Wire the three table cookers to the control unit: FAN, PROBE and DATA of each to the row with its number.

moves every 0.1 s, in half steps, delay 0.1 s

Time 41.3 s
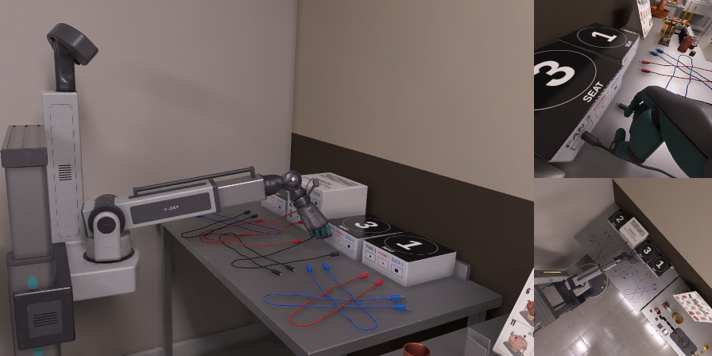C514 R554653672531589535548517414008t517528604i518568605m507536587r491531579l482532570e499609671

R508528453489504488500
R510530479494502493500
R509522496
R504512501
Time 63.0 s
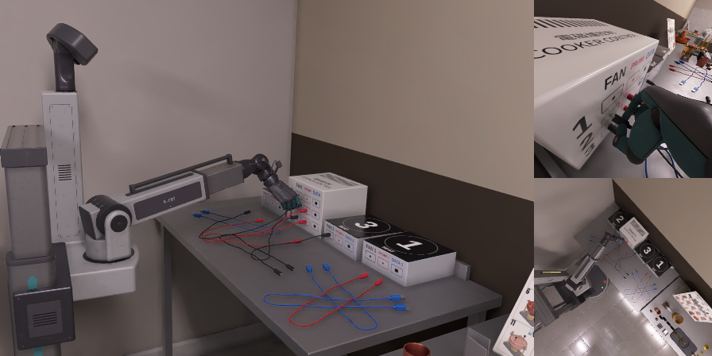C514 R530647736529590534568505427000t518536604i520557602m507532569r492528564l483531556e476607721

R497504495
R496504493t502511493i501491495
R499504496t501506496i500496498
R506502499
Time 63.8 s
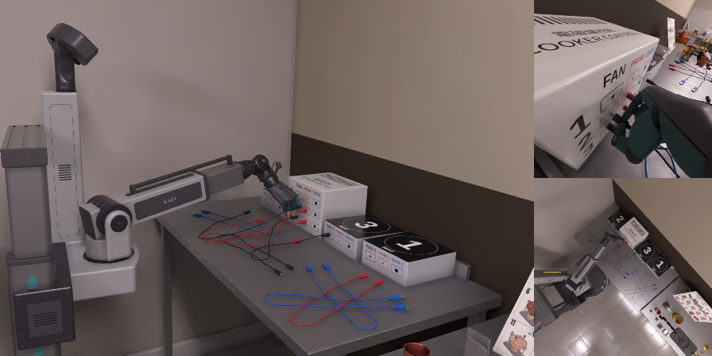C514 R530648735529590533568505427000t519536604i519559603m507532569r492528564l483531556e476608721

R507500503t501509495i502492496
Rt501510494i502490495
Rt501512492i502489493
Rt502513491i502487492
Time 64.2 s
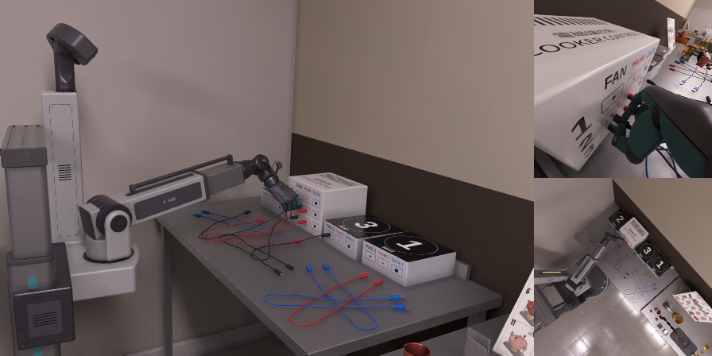C514 R531648736529590533568505427000t519536604i519558603m507532569r492528564l483531556e476608721

Rt502515490i503486491
R507502503
R509502504
R509502502i503487492
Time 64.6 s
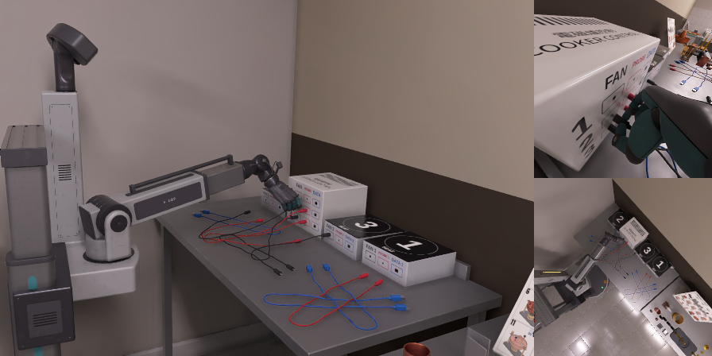C514 R531648736529590533568505427000t519536604i519558603m507532569r492528564l483531556e477608722

R509502502
hold
hold
R505500505t503518487i503485490
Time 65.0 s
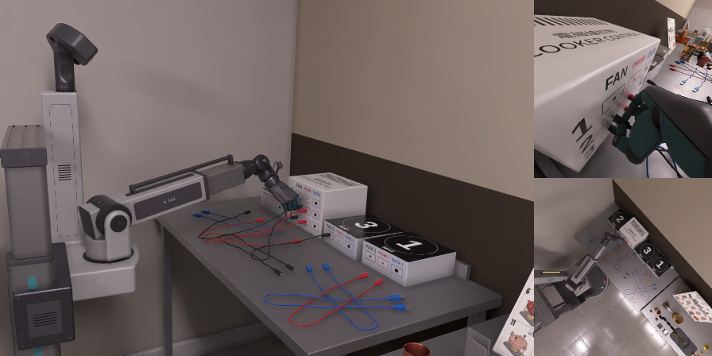C514 R531648736529590533568505427000t518536604i519558603m507532569r492528564l483531556e477608722

R501496506t504520485i504483488
R504496507t504522484i505481487
R506498509i504481486
R508498509
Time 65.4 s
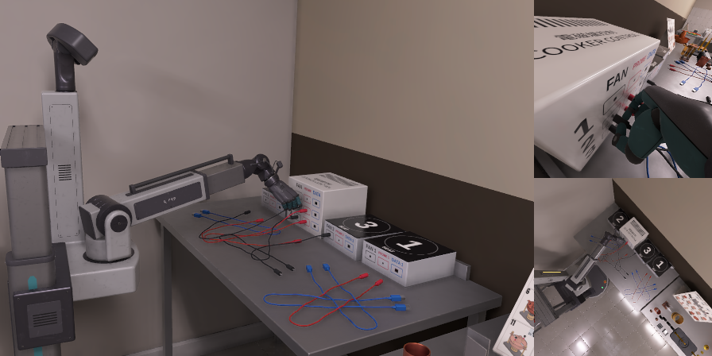C514 R531648736529590533568505427000t519537604i519558603m507532569r492528564l483531556e477607722

R510500510
R513500512
R513502512
hold
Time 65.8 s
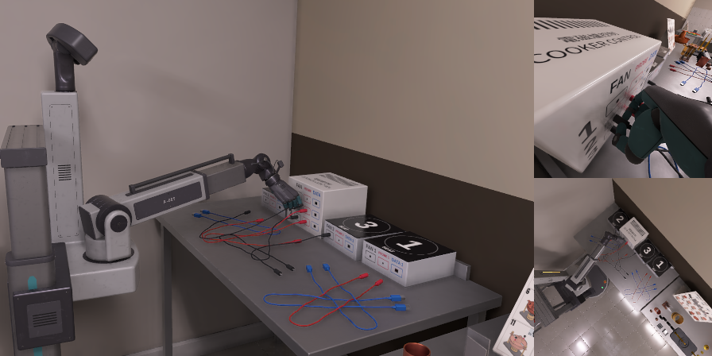C514 R532647737529590533568505427000t519537604i519558603m507532569r492528564l483531556e478607723

Rt502522484i505480485
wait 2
R505502505
R501502504t502517488i504484489l500500501
R500502502t500506497i501494497r500500499l500500501
R500502502t500499500i500501500r501500500l501500500
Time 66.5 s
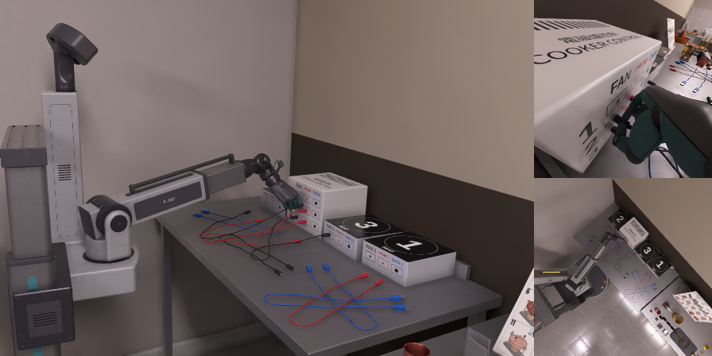C514 R532647737529590533568505427000t518537604i519558603m507532569r492528564l483531556e478607723

R498502502r500500499l501500500
R498500500t500499499i500501500r499500500
R495492497t500499499r499500500
R489484494t500497499i500502500
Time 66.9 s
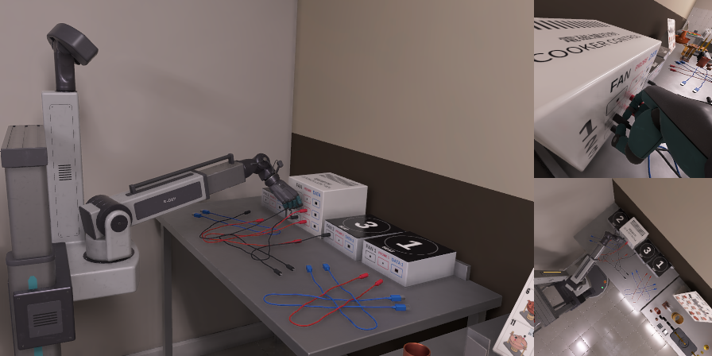C514 R531647737529590533568505427000t519535605i519560603m507532569r493528564l483530556e477607723

R476476495t500493501i499506501m500500505r500500503l500500505
R463472500500498500500t499493500i499507501m499501510r500499505
R446488518498494500500i499505501m499502511r499502508l499501510
R432508537498492502500t499499500m499502510r499501506l500501506
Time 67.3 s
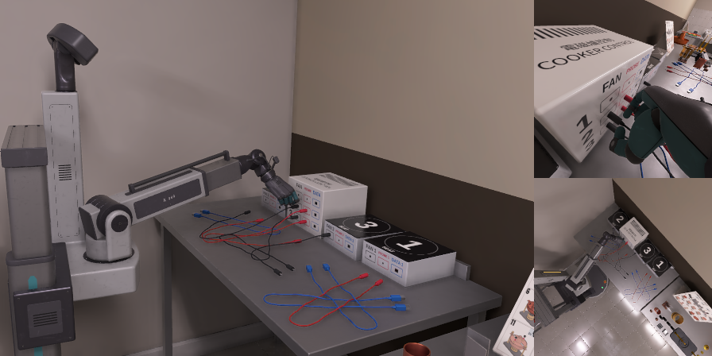C514 R526642736529590534569505428004t519529604i518565604m507532574r492528567l483530559e472603722

R425520549498492502500m500502507
R423522551498492502500m500502506r500501503l500501502
R421522552498490502500m500501503r500501503l500501502
R421520552500490502500m500501502l500501502
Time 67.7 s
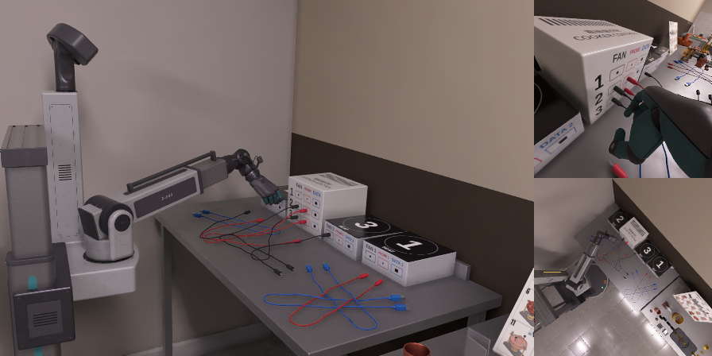C514 R509645746526590534573504432008t518528604i518568605m506535585r491529574l482531565e458606728

R419520552500490502500m500501501r500501503l500501505
R419522552498490502500r500501502
R421522552499490504500
R426522548499490504500
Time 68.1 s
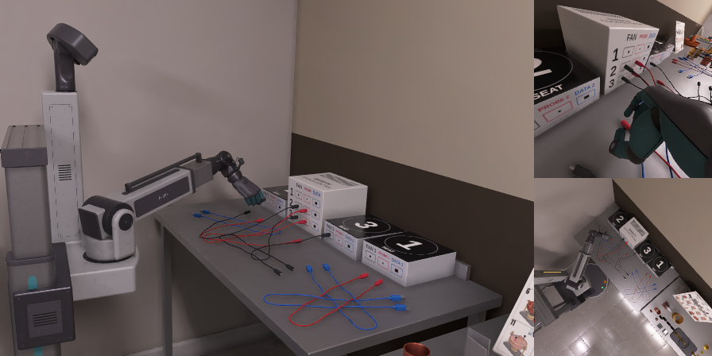C514 R491650758523591535578504437008t518528604i518568605m506536586r491531578l482532569e442609735

R443528541498492502500
R462534535
R484530522500498502500
R500522510
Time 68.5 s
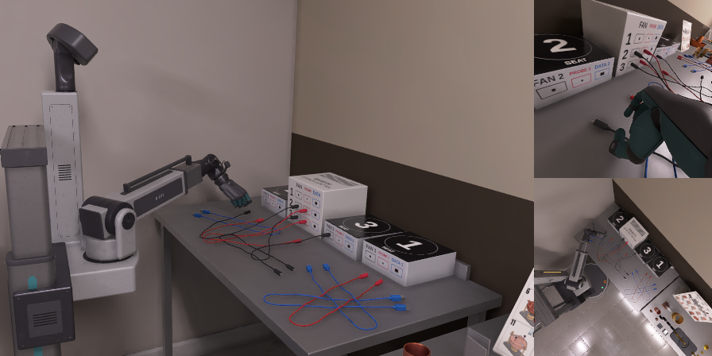C514 R477656767520592535581504441008t518528604i518568605m506536587r491531579l482532570e431614742

R505512503
R504504499
hold
hold
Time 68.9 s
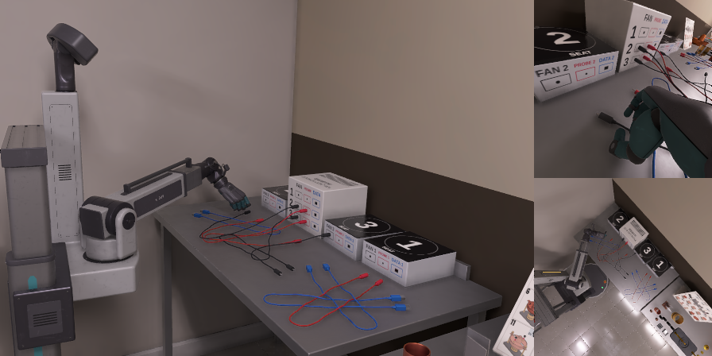C514 R477660769520592535581505442008t518528604i518568605m506536587r491531579l482532570e431617743

R504500499500492500500t500498500i500502501
R507500503500486500500t499494500i499505500
R509502506500478500500i499506500
R512506508500468500500
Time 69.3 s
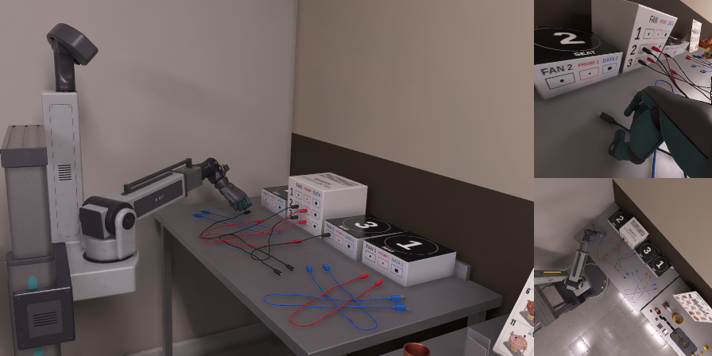C514 R478660770517592536585505448013t517525604i517571605m506536587r491531579l482532570e432617742

R513506505502464500500t500498500
R516504507502466502500
R514506507500466502500
R514506507500464500500
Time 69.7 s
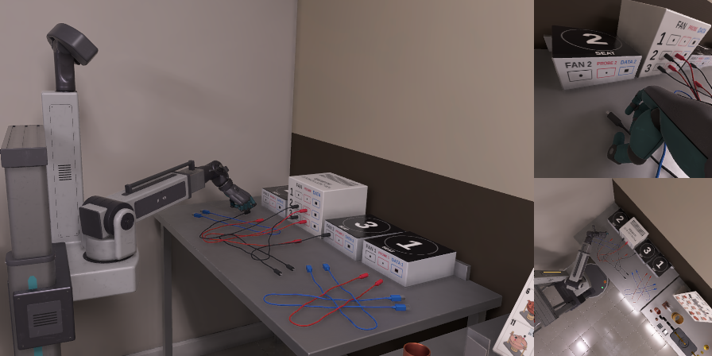C514 R480661772506592539596505472018t517522604i517574605m506536587r491531579l482532570e436618736

R514506507502464500500
R514506507502464500500
R514504507502466500500
R514504507500468500500
